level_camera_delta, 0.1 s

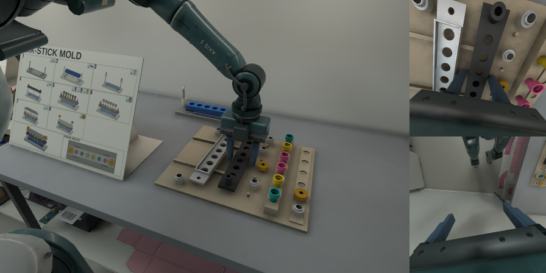R 61 -68 -116, 0 100 0, 8 0 100, 110. L 95 398 520, 0 100 0, 91 0 -40, 52. Base. Camera 425, 0 54 84, 100 0 0

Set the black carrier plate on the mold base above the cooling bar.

R500500500 L500500500500500500500
